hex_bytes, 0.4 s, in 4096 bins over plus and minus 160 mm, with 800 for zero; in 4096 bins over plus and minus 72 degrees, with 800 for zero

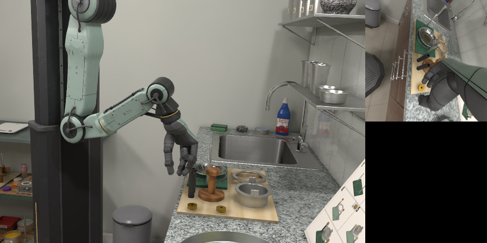R 2 419 1164, -4 93 -37, 68 29 68, 32, tips 20 31 148, 31 82 149, 8 82 149, -14 49 79. Base. Camera 1466, 1 22 98, 100 -5 0

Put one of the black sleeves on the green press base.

8AEA3A6D274D87B882B0C8047F97FA8018027FA8008037FA800806804800800800
